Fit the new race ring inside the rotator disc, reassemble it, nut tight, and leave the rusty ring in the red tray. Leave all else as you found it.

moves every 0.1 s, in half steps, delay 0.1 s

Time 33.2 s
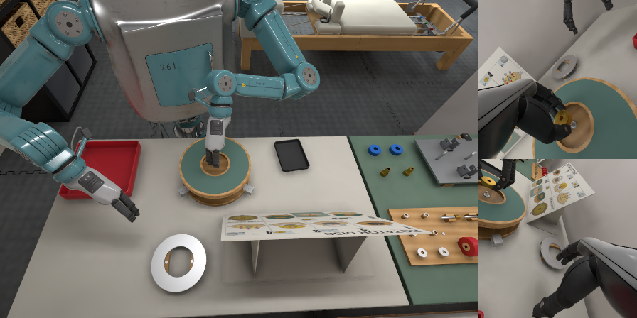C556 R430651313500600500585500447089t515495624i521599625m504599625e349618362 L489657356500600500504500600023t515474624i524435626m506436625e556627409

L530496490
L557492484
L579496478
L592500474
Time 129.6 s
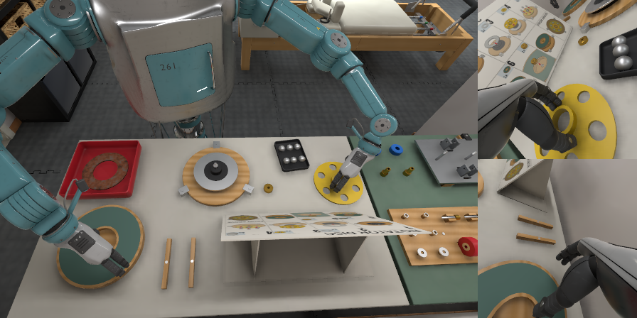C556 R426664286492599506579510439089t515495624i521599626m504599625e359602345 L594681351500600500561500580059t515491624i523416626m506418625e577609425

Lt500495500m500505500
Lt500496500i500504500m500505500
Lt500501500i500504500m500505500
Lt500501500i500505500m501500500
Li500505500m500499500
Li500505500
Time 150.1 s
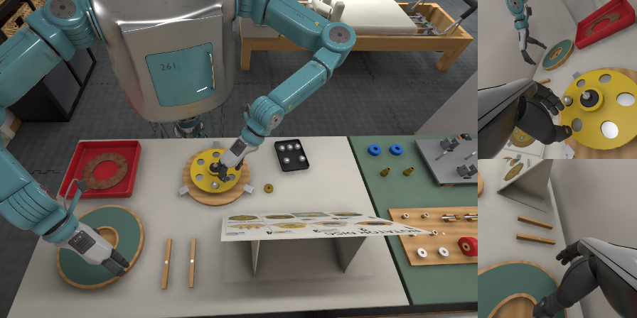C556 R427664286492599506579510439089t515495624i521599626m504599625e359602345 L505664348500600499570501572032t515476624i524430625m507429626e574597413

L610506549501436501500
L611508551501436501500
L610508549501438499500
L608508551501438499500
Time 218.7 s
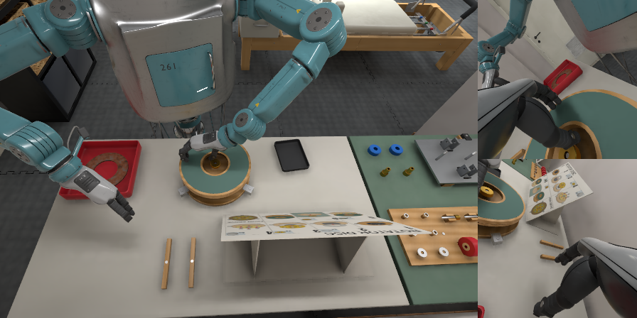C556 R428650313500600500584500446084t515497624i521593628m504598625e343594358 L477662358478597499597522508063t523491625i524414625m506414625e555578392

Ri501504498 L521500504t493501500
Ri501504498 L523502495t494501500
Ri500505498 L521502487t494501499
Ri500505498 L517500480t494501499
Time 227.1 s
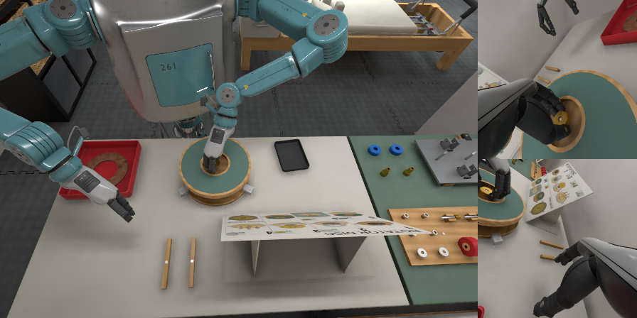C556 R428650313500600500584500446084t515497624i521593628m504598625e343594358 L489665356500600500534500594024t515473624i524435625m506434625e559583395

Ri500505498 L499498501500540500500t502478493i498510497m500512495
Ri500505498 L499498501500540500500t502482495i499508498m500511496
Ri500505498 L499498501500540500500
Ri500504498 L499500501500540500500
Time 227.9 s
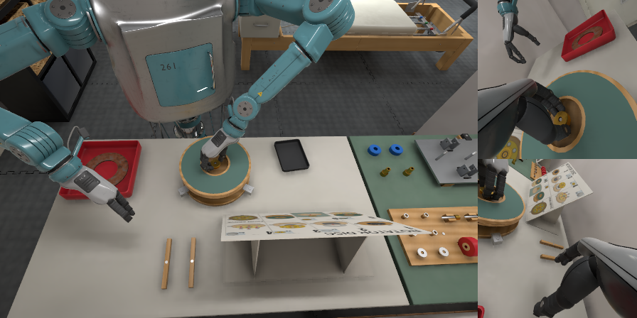C556 R428651313500600500584500446084t515497624i521593628m504598625e343594358 L489665356500600500580500560024t514474624i524436625m507434625e555568394

Ri500504498 L500500503500534500500t503478493i499509497m499512495
Ri500504498 L499500501500530500500t502480494i499508498m499511496e468484487
Ri501505498 L497500503500520500500t502478493i498509497m500512495
Ri501505498 L499500504t501475492i498510497m500512495
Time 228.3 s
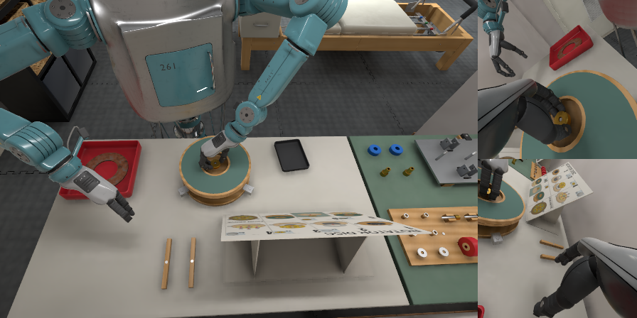C556 R428651313500600500584500446084t515497624i521593628m504598625e343594358 L489665356500600500592500540023t516474624i524436625m506435625e546561391

Ri501505498 Lt501472490i498512496m500514494
Ri500504498
Ri500504498 Lt501473490
Ri500504498 L499500501501504501500
Ri500504498 L497500503501510501500e497504497
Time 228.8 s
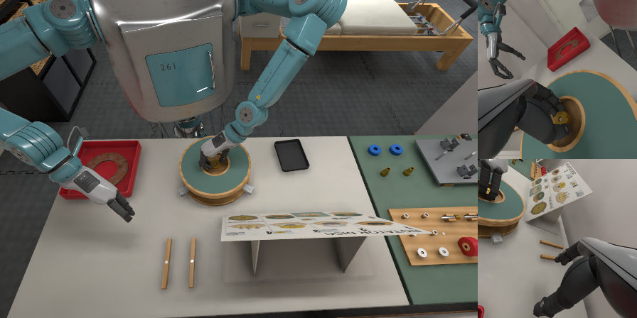C556 R428651313500600500584500446084t515497624i521593628m504598625e343594358 L489665356500600500592500538023t516473624i524435625m506435625e546561391

Ri500504498 L499500504500520500500e496506496
Ri500504498 L500500503500530500500
Ri500504498 L500500503500538500500e492512491
Ri500504498 L499500504500542500500e494516491
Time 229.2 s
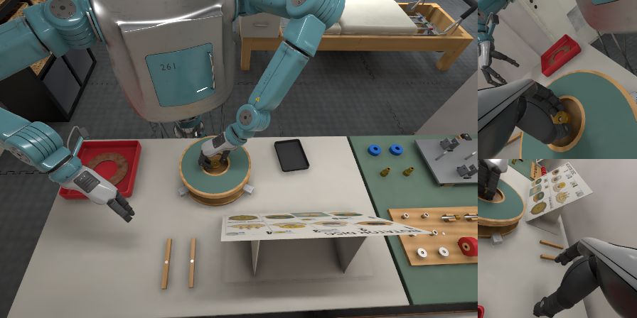C556 R428650313500600500584500446084t515497624i521593628m504598625e343593358 L489665356500600500597500526023t517473624i524435625m506435625e544561390

Ri500505498 L499500504500542500500t498474490e500524492
Ri500505498 L500500503500542500500e504528493
Ri501505498 L500500503500542500500e506530492
Ri501504498 L499500504503542500500e501534493
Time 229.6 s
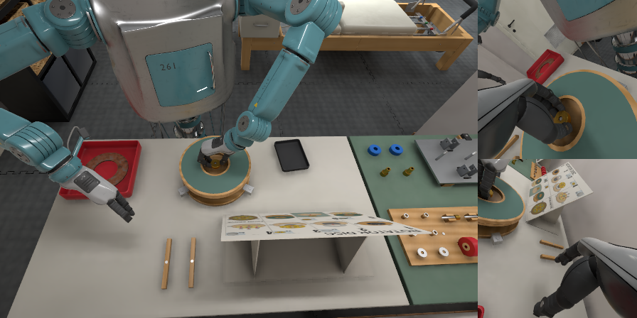C556 R428651313500600500584500446084t515497624i521593628m504598625e343593358 L489665355500600499600500493022t519472624i524435625m505435625e544565389

Ri501504498 L500500506503542500500t496474491e506538494
Ri500504498 L500500506500540500500e506540494
Ri500504498 L500500506500536500500t495475491m501513494
Ri500504498 L500500506500528500500e499522496
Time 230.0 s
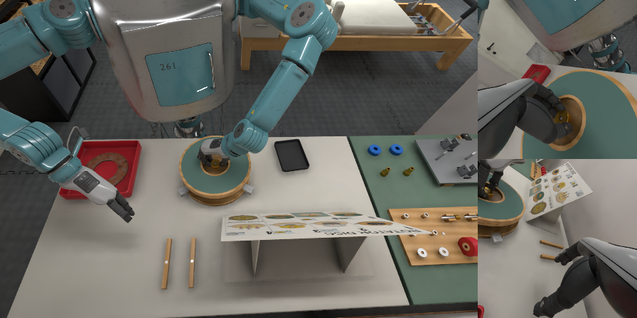C556 R428651313500600500584500446084t515497624i521593628m504598625e343593358 L489665355500600500594500466022t519472624i524435625m505436625e545572387

Ri500504498 L501500507501520499500
Ri500504498 L501500501500496500500t494474491e500498500
Ri500505498 Le497490500
Ri500505498 Lt493474491
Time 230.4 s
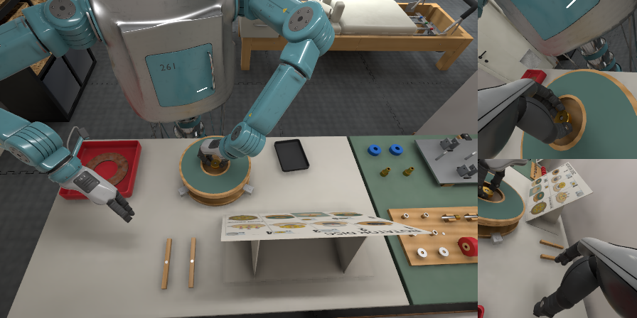C556 R428650313500600500584500446084t515497624i521593628m504598625e343594358 L489665355500600500592500461022t518472624i524434625m505435625e544575386

Ri500505498
Ri500504498
Ri500504498 L500500503500502500500
Ri501504498 L501500504500510500500t493475490e507514501
Ri501504498 L501500507500520500500e506520500
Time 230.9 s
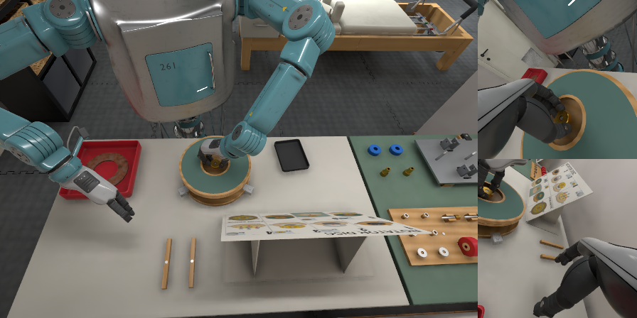C556 R428651313500600500584500446084t515497624i521593628m504598625e343593358 L489665355500600500592500461022t517472624i524434625m505435625e544574386

Ri500504498 L503500509500524500500e504524499
Ri500504498 L503500509500522500500e501520499
Ri500504498 Le501516499
Ri500505498 L499500499i499509497
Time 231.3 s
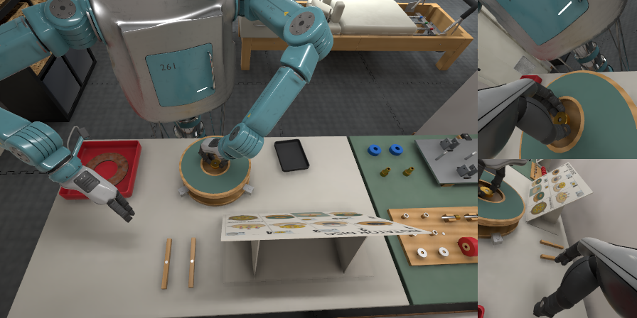C556 R428650313500600500584500446084t515497624i521593628m504598625e343594358 L490665356500600500586500449022t514473624i523437625m506434625e545578386

Ri500505498
Ri500505498
Ri501504498 L499500499500502500500
Ri501504498 L499500499500506500500
Ri500504498 L499500499500514500500
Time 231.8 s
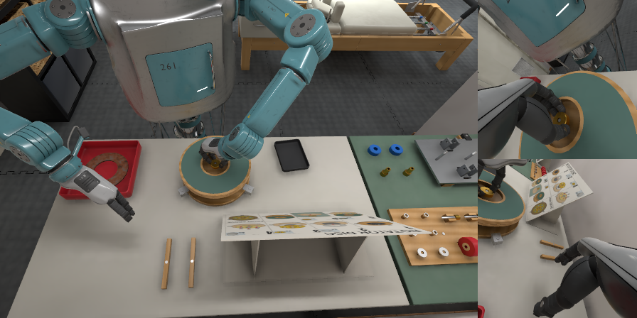C556 R428650313500600500584500446084t515497624i521593628m504598625e343593358 L490665356500600500585500447022t514473624i524438624m506434625e545579386

Ri500504498 L499500499500524500500e492522494
Ri500504498 L499500499500534500500e492538494
Ri500504498 L499500499500540500500
Ri500504498 L499500499500542500500
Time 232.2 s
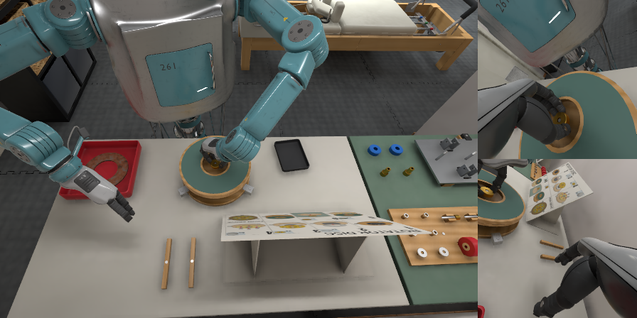C556 R428651313500600500584500446084t515497624i521593628m504598625e343594358 L490665356500600500576500436021t516472624i524438624m506434625e544583386

Ri500505498 L499500499500536500500
Ri500505498 L494500497499526501500i499505498m499516493
Ri501505498 L493500496499518501500
Ri501504498 L493498496499516501500
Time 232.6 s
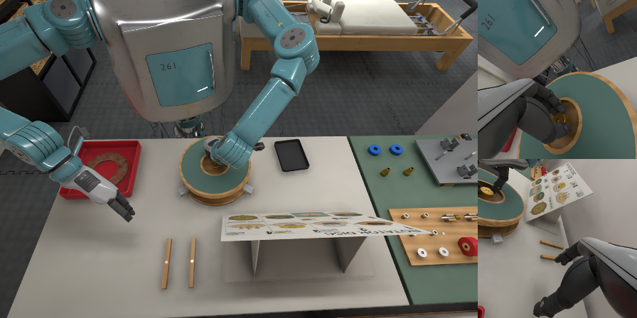C556 R429650313500600500584500446084t515497624i521593628m504598625e343593358 L490665357500600501559501419019t517471623i523439624m506434625e539585383

Ri501504498 L492498497499516499500
Ri500504498 L492498497499514499500
Ri500504498 L492498497500520500500t491477491m501517493
Ri500504498 L492498497500532503500
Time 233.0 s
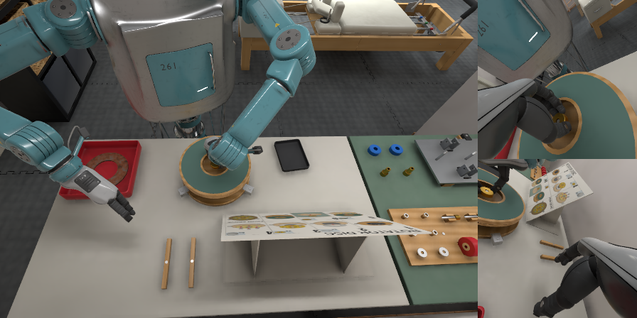C556 R429650313500600500584500446084t515497624i521593628m504598625e343593358 L491665356501600500551500414018t518470623i523440623m505434625e537586382

Ri500504498 L492498497499540501500e475524491
Ri500504498 L490498496499542501500t488477491i500503500e477532494
Ri500504498 L487498496499536501500e479528496
Ri500505498 L486498497499526501500t488477490i500504500m497519492e482516496
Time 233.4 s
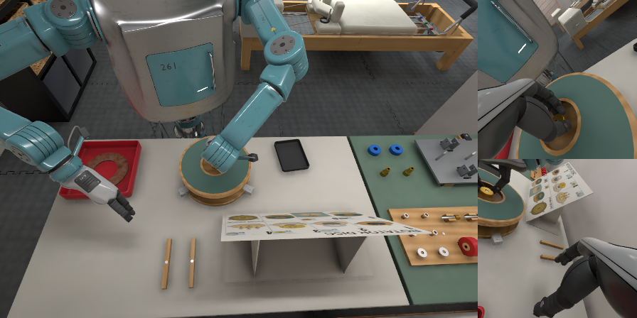C556 R429650313500600500584500446084t515497624i521593628m504598625e343594358 L491665356500600500528500404014t519468623i523442623m508434625e533590381

Ri500505498 L484498498499518501500t499476491i498508498m497518494e486512497
Ri500505498 L484498498499514501500e487510498
Ri500504498 L483498500500514503500e487510498
Ri501504498 L484498496499514501500t495483493i499507497m499519493e487510498
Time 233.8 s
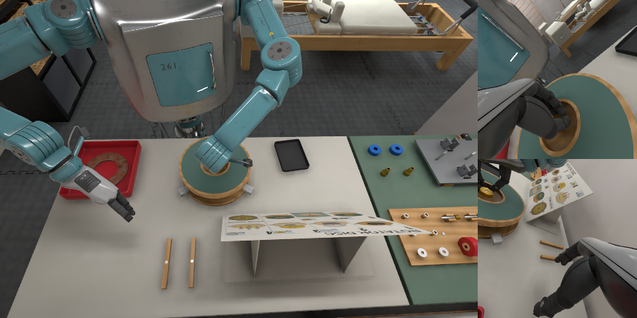C556 R429650313500600500584500446084t515497624i521593628m504598625e343593358 L492665356501600500514500401003t523459621i523446623m506436625e531592381

Ri501504498 L484498496499520501500e486516497
Ri501504498 L484498496499530501500e482522498
Ri500504498 L486500497500538503500t494483492i498509497m500519492e479526498
Ri500504498 L486500497500540503500e479526501
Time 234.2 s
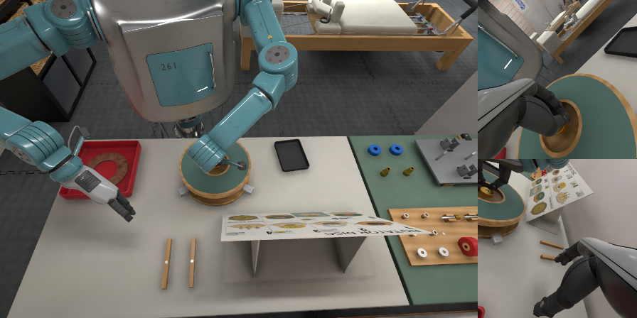C556 R429650313500600500584500446084t515497624i521593628m504598625e343594358 L491665356501600500498500400000t525457621i523446623m505437626e529596381

Ri500504498 L486500497499540501500e480526500
Ri500505498 L487500496499540501500e480514500
Ri500505498 L487500496499542501500e480502497
Ri500505498 L487500496499542501500
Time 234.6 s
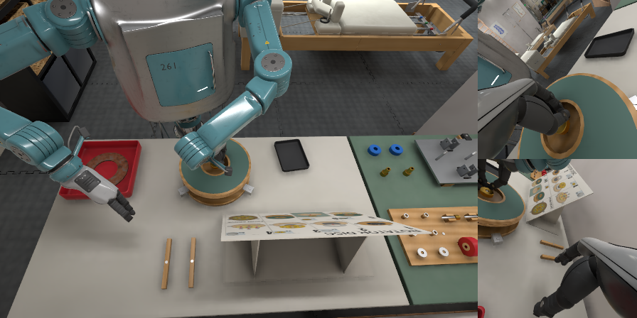C556 R429650313500600500584500446084t515497624i521593628m504598625e343593358 L491665356501600501473501404000t528454619i522445624m505439626e526600381

Ri500504498 L487500496499532501500
Ri500504498
Ri500504498
Ri500504498 Lt491491496i499511495m500517492
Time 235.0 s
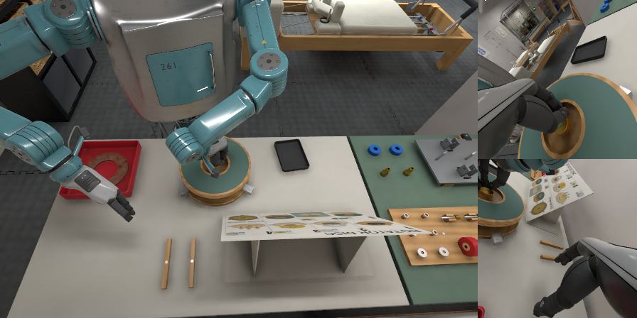C556 R429650313500600500584500446084t515497624i521593628m504598625e343593358 L491665357501600501450501413000t528449617i522445624m505440625e524599381

Ri501504498
Ri501504498 L487496496t492492497i499511496m500516493
Ri501504498 L487488496t490501501i499503499m500509496
Ri500505498 L487478496t490518505i500491501m500496499
Ri500505498 L489466494t488529506i501484501m500488499
Ri500505498 L492464494499500501500t489528506i501485501m499488499
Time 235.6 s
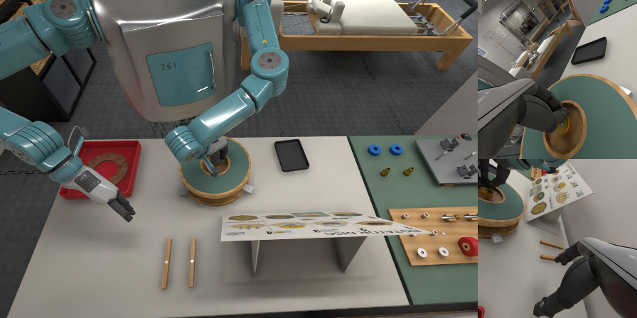C556 R429650313500600500584500446084t515497624i521593628m504598625e343593358 L491663356500600501450501413000t526451619i523443625m507439626e525598381

Ri500504498 L499478499
Ri500504498
Ri500504498 Lt499502500m500499500
Ri500504498
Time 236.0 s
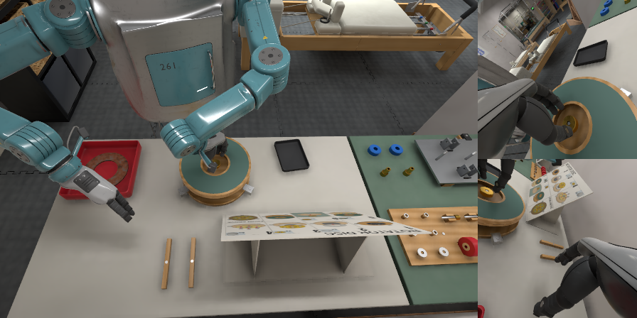C556 R428650313500600500584500446084t515497624i521593628m504598625e343593358 L489659356500600500450500413034t516477625i524429625m506428625e525596380

Ri500504498 Lm500501500
Ri500504498
Ri500504498 L499502499500498500500
Ri501505498 L499502499500496500500
Ri501505498 L499502499500494500500
Ri501505498 L500504500500468500500
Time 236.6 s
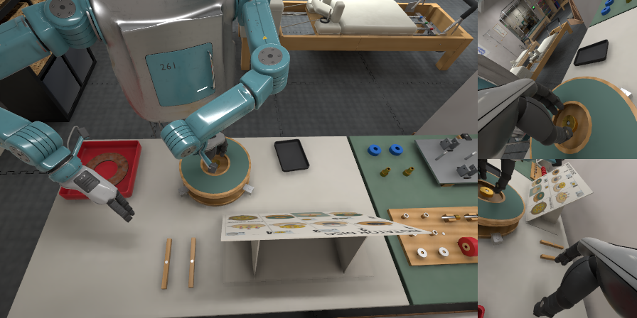C556 R428650313500600500584500446084t515497624i521593628m504598625e343593358 L489659356500600500451500413035t515478624i524428625m506428625e525596380

Ri500504498 L500510500500430500500
Ri500504498 L501512501500404500500
Ri500504498 L501508501500394500500
Ri500504498 L501502501500394500500
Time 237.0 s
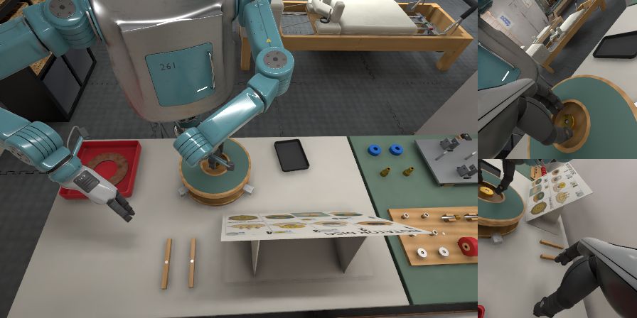C556 R428651313500600500584500446084t515497624i521593628m504598625e343593358 L489660356500600500492500400035t515478624i524428625m506428625e529599382

Ri500504498 L500500500500394500500
Ri500504498 L500510500499394501500
Ri500504498 L500528500499394501500
Ri500504498 L501528501500420503500
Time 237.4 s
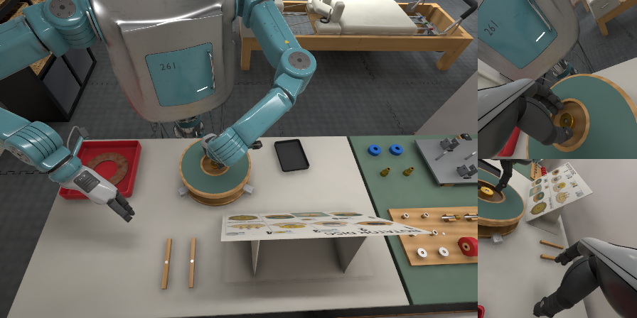C556 R428650313500600500584500446084t515497624i521593628m504598625e343593358 L489661356501600500556499417035t515478624i524428625m506428625e545603388

Ri500505498 L501516501500462503500
Ri500505498
Ri501505498 L497500500500500500500
Ri501504498
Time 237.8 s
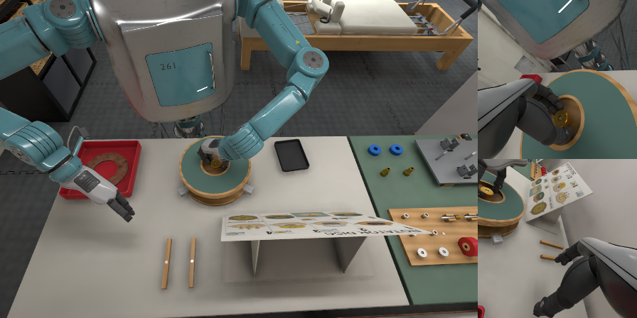C556 R428650313500600500584500446084t515497624i521593628m504598625e343593358 L489665356500600500587500450035t515478624i524428625m506428625e553606394

Ri501504498
Ri500504498 Lt500496500i500504500m500503500
Ri500504498 Lt500495500i500505500m500504500
Ri500504498 Lt500495500i500505500m500504500
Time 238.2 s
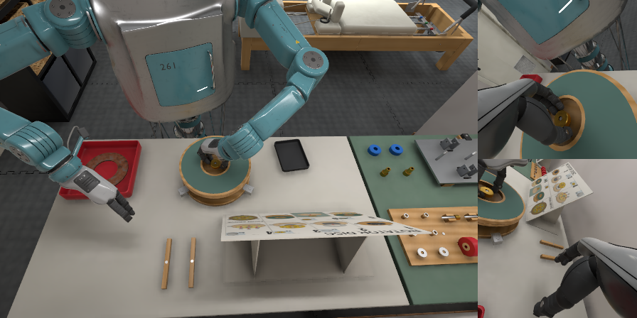C556 R428650313500600500584500446084t515497624i521593628m504598625e343593358 L489665356500600500587500450032t515477624i524430626m506430625e553606394

Ri500504498 Lt500495500i500505500m500504500
Ri500504498 Lt500501500i500505500m500504500
Ri500505498 Lt500493498i500503499m500502499
Ri500505498 Lt501482495i499508497m500507497
Ri500505498 Lt503471490i498512496m500511495
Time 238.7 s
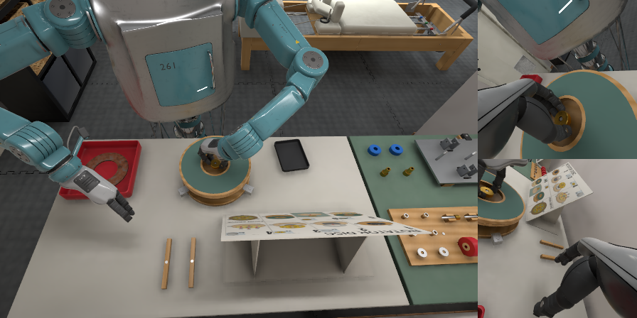C556 R428650313500600500584500446084t515497624i521593628m504598625e343593358 L489665356500600500587500450026t515474624i524434626m506433625e552606394

Ri500504498 Lt503471489i498514495m500512495
Ri500504498 L499500501500508500500t502471489i498515495m500513495
Ri501504498 L499500501500518500500
Ri501504498 L499500501500530500500
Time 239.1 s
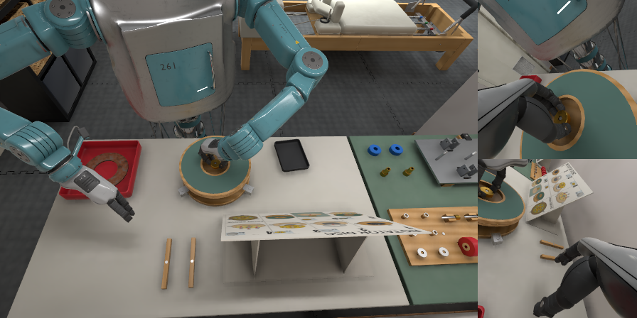C556 R428650313500600500584500446084t515497624i521593628m504598625e343593358 L489665356500600500586500448023t516472624i524435625m506433625e552606394

Ri500504498 L499500501500536500500
Ri500504498 L499500501500540500500
Ri500504498 L500500500500492500500
Ri500505498 Lt495471489
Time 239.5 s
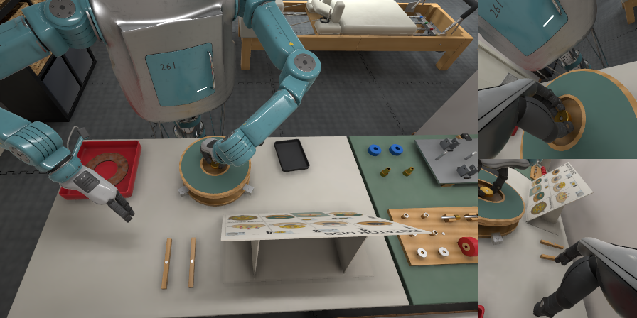C556 R428651313500600500584500446084t515497624i521593628m504598625e343593358 L489665355500600500571500430022t522472624i524434625m506435624e547605390

Ri500505498
Ri500505498
Ri501504498
Ri501504498 L500500500500504500500
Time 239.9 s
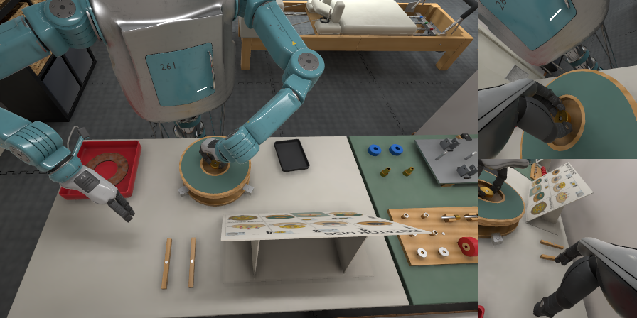C556 R428650313500600500584500446084t515497624i521593628m504598625e343593358 L489665356500600500579500438022t519472624i524435625m506434624e549606392

Ri500504498 L499500501500510500500
Ri500504498 L499500501501518499500t496472489
Ri500504498 L499500501501530499500
Ri500504498 L499500501500536500500
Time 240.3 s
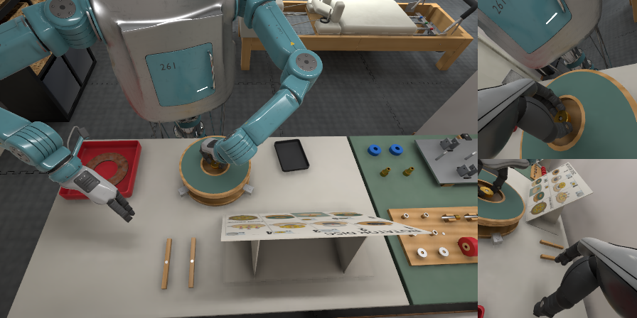C556 R428650313500600500584500446084t515497624i521593628m504598625e343593358 L489665356500600500575500434022t519472624i524435625m506434624e548605391

Ri500504498 L499500501500530500500
Ri500504498 L499500501500520500500
Ri500505498 L500500503500516500500t493472489i498514496
Ri501505498 L500500503500516500500
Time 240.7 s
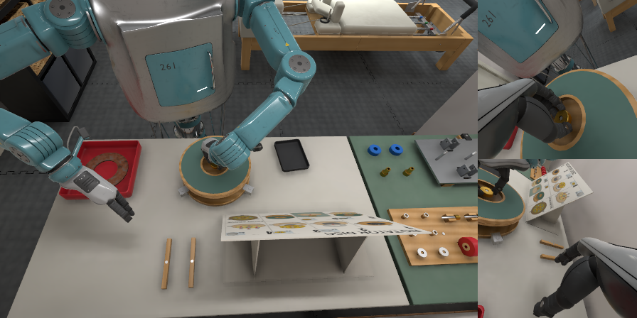C556 R428651313500600500584500446084t515497624i521593628m504598625e343593358 L489665355500600500561500421022t518472624i524435625m506435624e543605388

Ri501505498 L500500503501516499500
Ri501504498 L501500504501516499500
Ri500504498 L501500501500496500500
Ri500504498
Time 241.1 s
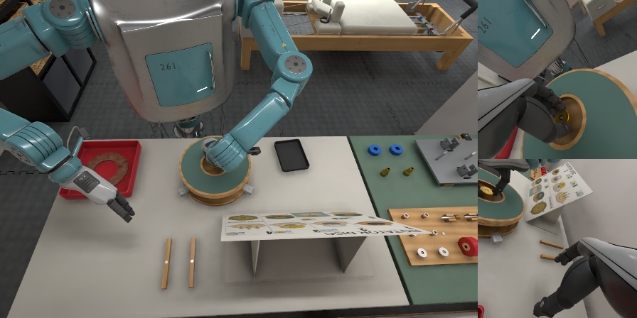C556 R428651313500600500584500446084t515497624i521593628m504598625e343593358 L489665355500600500553500415022t518472624i525434625m506435624e540604387

Ri500504498
Ri500504498
Ri500504498
Ri500504498 L500500503500504500500
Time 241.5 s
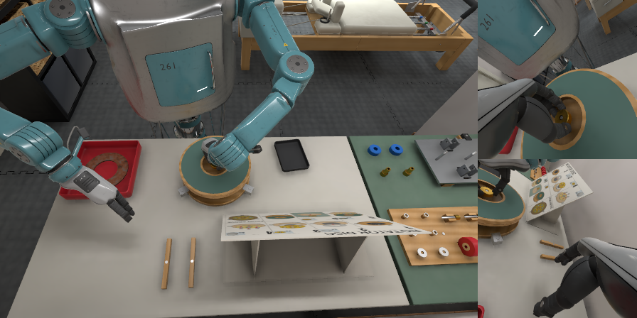C556 R428651313500600500584500446084t515497624i521593628m504598625e343593358 L489665355499600500557500418022t517472624i525434625m506435625e542605387

Ri500505498 L501500504499510499500
Ri500505498 L503500506500516497500
Ri500505498 L503500506500518497500
Ri500504498 L503500506501514499500
